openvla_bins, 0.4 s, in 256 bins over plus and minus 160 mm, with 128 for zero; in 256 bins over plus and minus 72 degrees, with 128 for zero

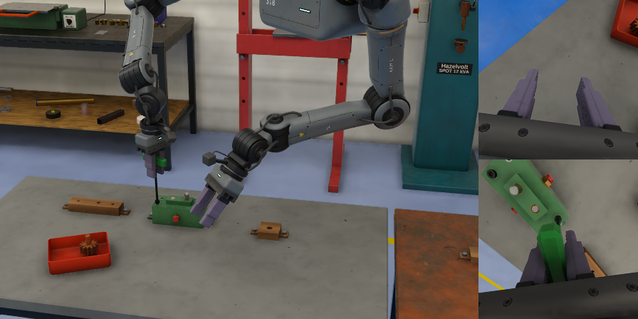R -239 33 1894, 0 91 41, -63 32 -71, 22. L -91 137 1619, -57 82 7, -42 -37 83, 52. Base. Camera 971, 0 -91 -41

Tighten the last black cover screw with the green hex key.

128 130 129 128 128 128 1 128 128 128 128 128 128 140 128 128 128
